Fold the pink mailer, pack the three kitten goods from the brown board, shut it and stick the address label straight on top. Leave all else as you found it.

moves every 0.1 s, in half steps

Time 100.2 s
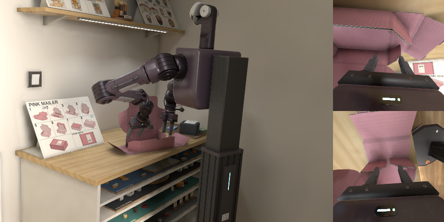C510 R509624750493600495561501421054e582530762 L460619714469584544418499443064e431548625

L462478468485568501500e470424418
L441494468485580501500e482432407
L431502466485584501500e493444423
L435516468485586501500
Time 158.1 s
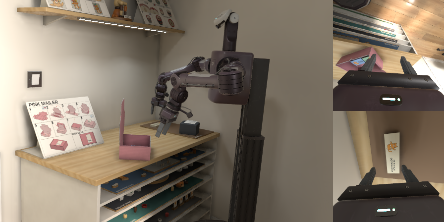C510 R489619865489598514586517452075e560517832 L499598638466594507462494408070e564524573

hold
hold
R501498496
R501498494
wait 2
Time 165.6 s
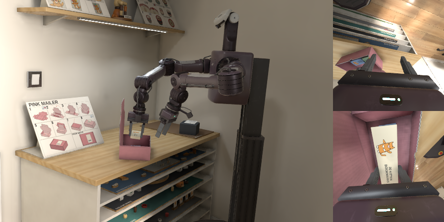C510 R465617689493600496600507504052e503522756 L499599638466594507463494408070e564524573

R505562495509496484500
R506560509506498489500
R503552507503500496500e512526464
R501544504
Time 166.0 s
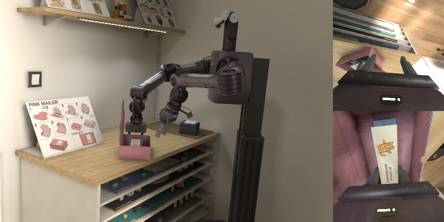C510 R465630689500600500600500505052e505529744 L499598638466594507462494408070e564524573

R504534503
R504522503
R502512502500500500516
R502504502
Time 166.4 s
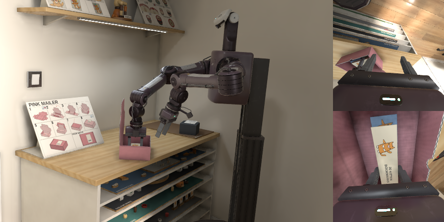C510 R466635689501600500600499505052e506532742 L499598638466594507462494408070e564524573

hold
hold
hold
hold
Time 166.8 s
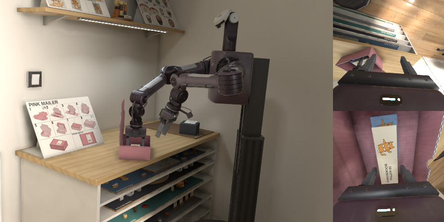C510 R466635689500600500600499505068e506533742 L499598638466594507462494408070e564524573

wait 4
R503498507
hold
R501498506
hold
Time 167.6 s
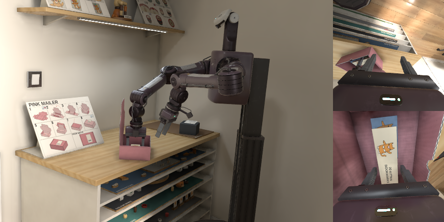C510 R465635690500600500600500505068e506533742 L499598638466594507462494408070e564524573

hold
R504470503 L476490509500516500496
R504438501 L445482519500534498488
R501408496 L413474527501550496500
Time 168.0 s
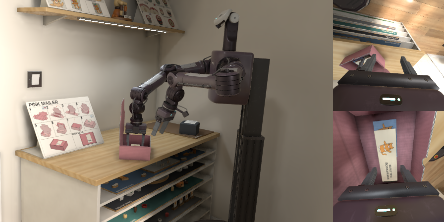C510 R465629690500600500600500505068e505529745 L493597640468594512451494413066e560525574

R501390496498500500496e489430516 L393468533501562494483
R504386519494500499500e489412545 L387464536501568494500e392500549
R508400551490500498500e494426580 L391464535501572494491e388468559
R511422578486500497500e502452611 L397464534501570496500e392450570
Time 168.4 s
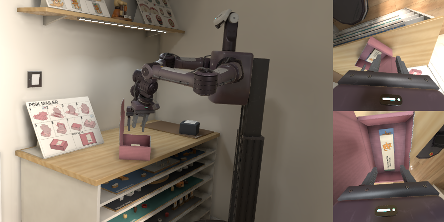C510 R465606694500600496600500505064e503512757 L468590646483595526415499448040e538525584

R510440592484500497496e512470621 L404466531501566496496e393434584
R505450603482500496500 L416472524498558498500e408430591
R498454610482500496496 L431476517500548500500e426442593
R484458607482500496500 L460484508500530500500e453462568
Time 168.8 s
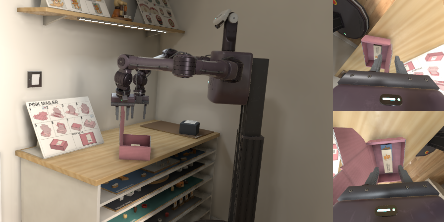C510 R466595712502599485600499505055e508507785 L451585652497595531401502486036e519511603

R467460601484500499496 L485492501
R444464586486500497500
R417464567488500498496
R414472542492500498500
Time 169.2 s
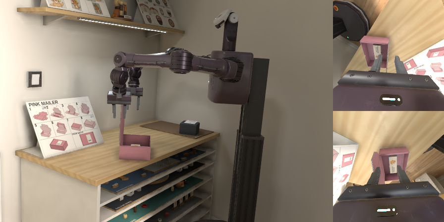C510 R453586735504596472600498506048e512505794 L447583653500595531400502495036e517508606

R428482524494502499496
R457488512496502501500
R487494503500500502496
hold
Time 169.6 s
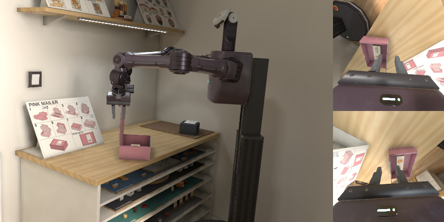C510 R442583738504595469600498505040e509504787 L446584652500595531400502495036e517509606

R506498501500500500497
R504500501
hold
hold
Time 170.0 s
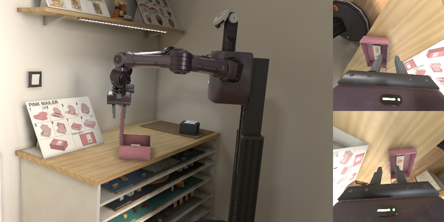C510 R442583738504595469600497505037e509504787 L447583652500595531400502495036e517509606

R504500499
R505502497 L506498501
hold
hold
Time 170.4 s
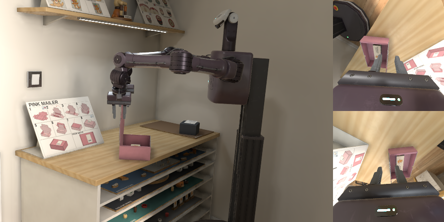C510 R442584738504595469600497505037e509504787 L447583652500595531400502495036e517509605

R504498501 L504498501
hold
R504504499 L504504503
R506522493 L502522511e491504514
R507540487e493518486 L503540517e486510520
R505550485 L502548519e486520518
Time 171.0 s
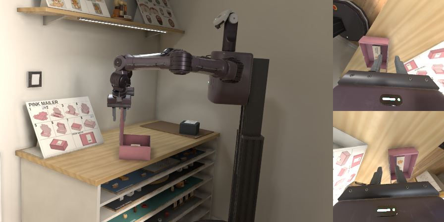C510 R443588736504595469600498505037e508507786 L447588654500595531400502495036e516510607

R505550485 L503550517e488522518
R506542489 L505544513
R506528491 L504530509
R503510495
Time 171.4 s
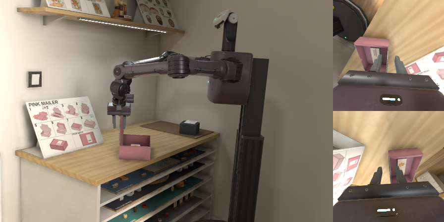C510 R443598733504595469600497505037e507511785 L447598657500595531400502495036e515514608

L504502501
R504498501 L504498501
R504498501500500502494 L504498501500500500494
hold
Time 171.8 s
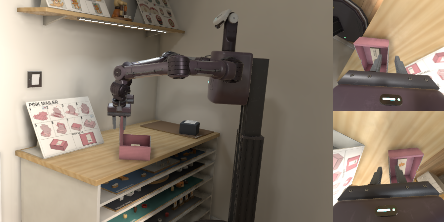C510 R443598733504595469600498505037e507511785 L447598657500595531400502495036e515514608

R504500501500500500494 L504498501500500500494
R504500501500500500494 L504498501500500500494
hold
R502498500500500500494 L502498500500500500494
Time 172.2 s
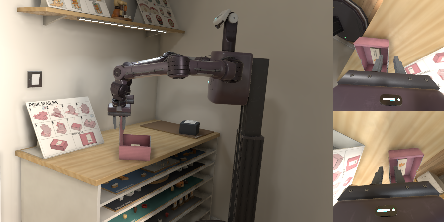C510 R443598733503595469600498505030e507512785 L447598658500595531400502495030e515514608

hold
R504498501500500500494
L504498501500500500494
R504498501500500500494
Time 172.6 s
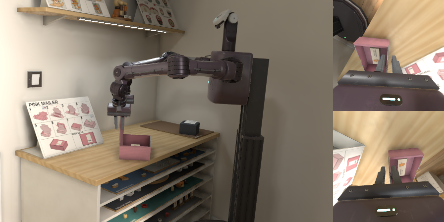C510 R443598733504595469600498505019e507512785 L447598658500595531400502495018e515514608

L504498501500500500494
R504498501500500500496
L502500500500500500496
R504498501500500500497
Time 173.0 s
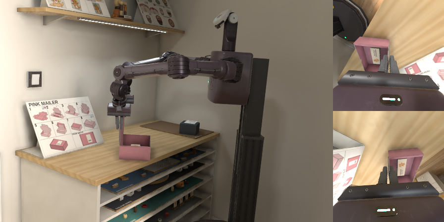C510 R443598733504595469600498505007e507512785 L447598658500595531400502495007e515514609

L504498501500500500497
hold
hold
R502498500500500500497
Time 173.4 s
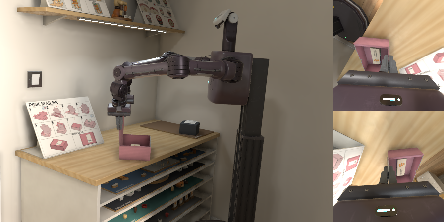C510 R443598733504595469600498505003e507511785 L447598658501595531400502495002e515514609

L504498501500500500497
hold
R504498501500502502504
L504498501500500502504
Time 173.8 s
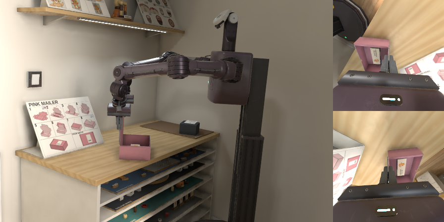C510 R443598733504595469600498505002e507512785 L447598658501595531400502495002e515514609

R504498501500500500500
hold
hold
L502498500
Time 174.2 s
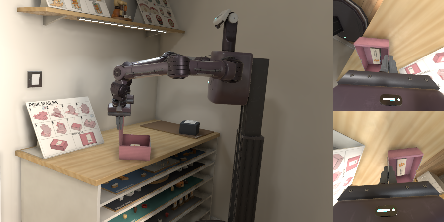C510 R443598733504595469600498505002e507512785 L447598658500595531400502495002e515514608

hold
hold
R504496501
hold
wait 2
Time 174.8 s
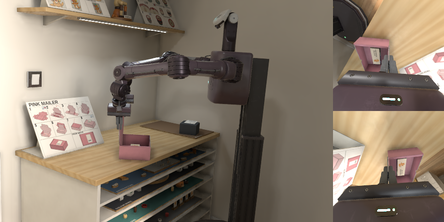C510 R443598733504595469600498505002e507511785 L447598658500595531400502495002e515514608

R510498500508520502500 L510498500492482500500
R516498501516538501500 L516498499484462499500
R520498502520544500500 L520498502480456498500
R520498500521546498500 L520500504478454496500
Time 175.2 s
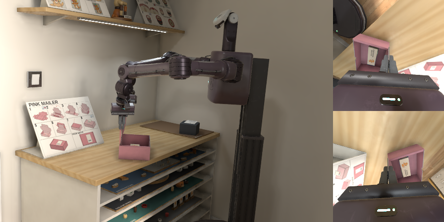C510 R445598733496598479598499478003e509512788 L450598658494598521405501469003e516514606

R519500498519546496500 L517502506479454494500e483490525
R517500495519546496500 L517502508483454494500e484488527
R520502492512546502500 L520502510487454502500
R527504489506546511500 L524502511494454511500
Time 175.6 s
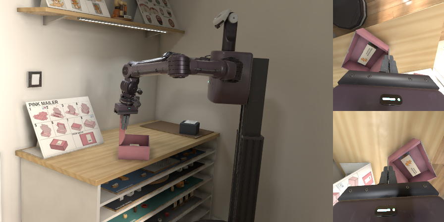C510 R449598732491599490584502446003e508512787 L453598659490599509421498438003e515513607

R529504488501546516500 L528506514497452516500
R529506488499546516500e509510518 L525508515499452514500
R525508487497546516500e504508509 L523508515501454515500
R522510484495546515500 L521510517503454515500
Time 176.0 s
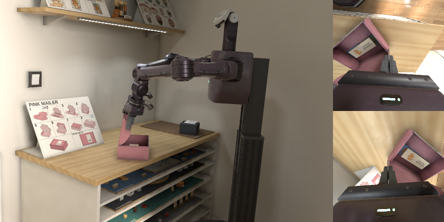C510 R454600730478597493563509423002e511514793 L457600662477597505445492417002e519516602

R520510484493546515500 L519512518505454515500
R518512483491546514500 L517514518507456514500
R516514483489544514500 L514514519509456514500
R516514483489544514500 L514516519511456515500
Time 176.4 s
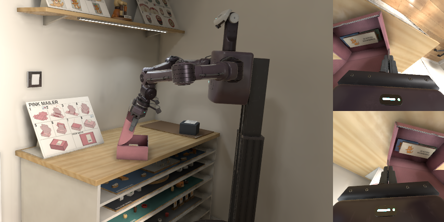C510 R458602726463593496528507404002e512519795 L461602666463593500482493402002e520520601

R514516482487544514500 L512516519513456515500e494516509
R512518482485540515500 L511520518515458517500
R513526486485532523500e502524500 L511526515513468525500
R514534491487522534500e509528508 L514534513511478535500
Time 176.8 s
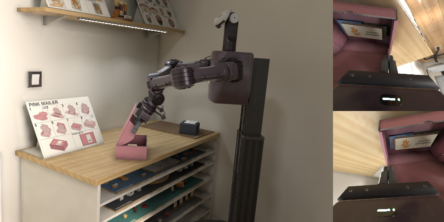C510 R460606723446584498501498400002e512524795 L463606669446584497509502400002e519524602

R516538493490510539500e513528515 L514540509507490538500
R517540497494502540500e514522513 L517540506502498539500
R517538497497500536500e500504498 L517540506501500537500
R515536497497500534500e478480467 L515538505501500535500
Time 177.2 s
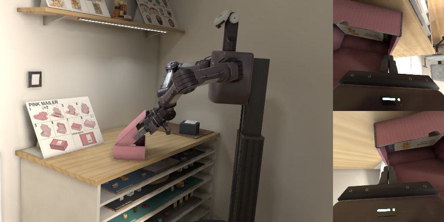C510 R463614723423564497498493400003e514527797 L466614670423564495512507401002e521528600

R511532498500500531500 L510534502500502531500e450458563
R506518501500498518500 L506520499498502518500e468480547
R502506500e495496487 Le491498514
Re504508509
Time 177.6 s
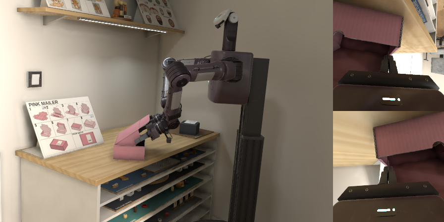C510 R464617723416554496500493400002e508522787 L466617670416554495511507401002e514523610

hold
hold
R502500500500500498516
hold
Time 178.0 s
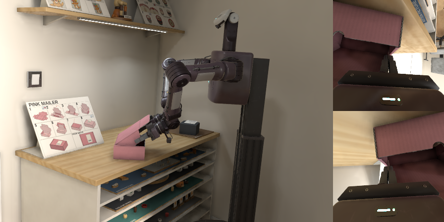C510 R464617723416554496500493400002e509523788 L466617670416554495511507401002e514523610

hold
hold
hold
hold
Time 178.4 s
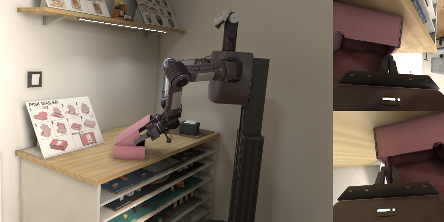C510 R464617723416554496500493400018e509523788 L466617670416554495511507401002e514523610

R506498501
R518490502
R532480504
R545474507500498500500
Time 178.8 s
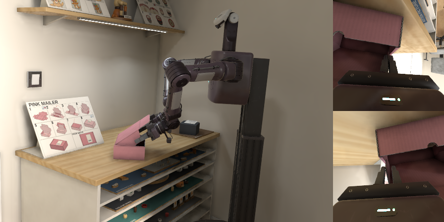C510 R469614723416555496500493400018e509522790 L466617670416554495511507401002e514523610

R549472510498496498505
R537478518497494495500
R523490525497492493500e514468529 Le502502498
R516494530495490493500e538500563
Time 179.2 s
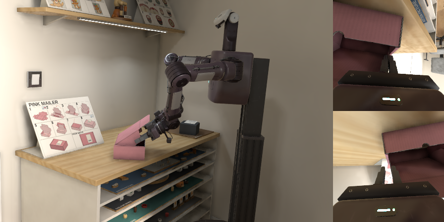C510 R476611727419558491505491401020e511515794 L467617670416554495510507401002e514523610

R514490533495490495500e556526587
R513488535496490497500e558520575
R514488531497490495500e555502562
R506488532493486493513e564488566
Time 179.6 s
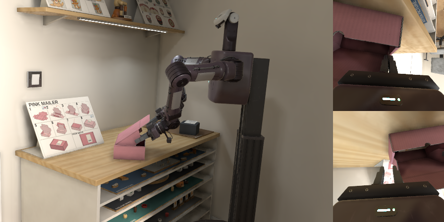C510 R478608735423561482513487402030e523518811 L467617670416554495510507401002e514523610

R484484540489472485500e603478586
R465480550484460476518e624478584 Le503504495
R446482536482454470500e576490546
R425484509481450465500e502500502
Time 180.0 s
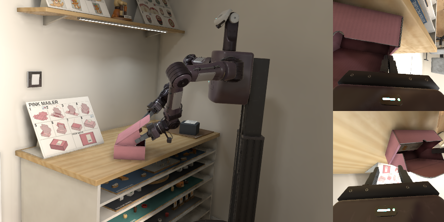C510 R468605742444569454538471412054e544514826 L467617670416554495510507401002e515523609

R411488484481450463516e438502465
R410490461482452466500
R418492440484456470508
R428500422484464476500
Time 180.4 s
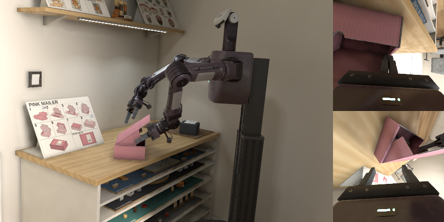C510 R449604733482570431555450434077e526515813 L467617670416554495510507401002e514523610

R439510408488472481506
R455518393491474484500
R469520392491476486500
R484518409492482488500
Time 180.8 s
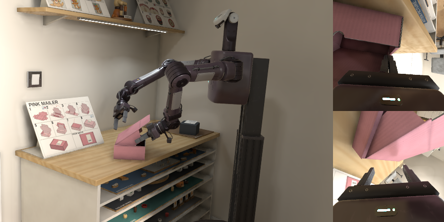C510 R440608711505565424559437450083e508524787 L467617670416554495510507401002e514523610

R492514439495488493500
R498506471
R501500494500500500503
hold
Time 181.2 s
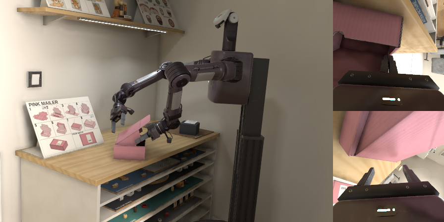C510 R439609705509564424560435453083e506528776 L467617670416554495510507401002e514523610

hold
hold
hold
hold
R511518498500502500500 L502500498500502498500
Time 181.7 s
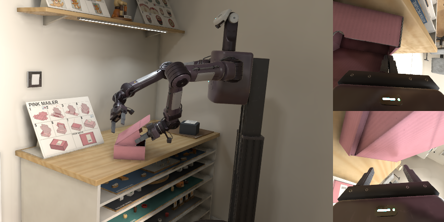C510 R439609705509564424560435453086e506528776 L467617670416554495510507401002e514523610

R519538496 L504502501500504498500
R519544498500502500500 L504502501
R515536499
R512522500
